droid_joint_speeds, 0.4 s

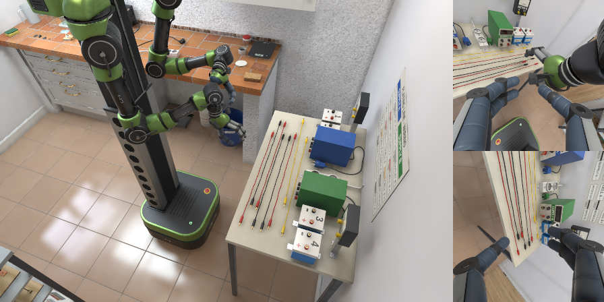R joints -38 -5 116 -8 -110 39, 454 -36 224, 71 -11 -70, 70 3 71, 61, tips 0 -40 145, 12 39 146, -12 39 146. L joints 16 -26 133 81 -105 53, 361 84 323, 54 -62 -56, -55 -77 33, 30, tips 0 24 145, 12 -23 147, -12 -23 147. Torso joints 836. Base. Camera 778 -866 1180, -27 60 -76, 93 37 -4

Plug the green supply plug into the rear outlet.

[0.00, -0.01, 0.01, 0.00, 0.00, 0.00, 0.51, 0.000, 0.000, 0.000, 0.000, 0.000, 0.000, 0.000, 0.000, 0.000, 0.00, -0.01, 0.01, 0.00, 0.00, 0.00, 0.76, 0.000, 0.000, 0.000, 0.000, 0.000, 0.000, 0.000, 0.000, 0.000, 0.000, 0.270, 0.042, -0.011]
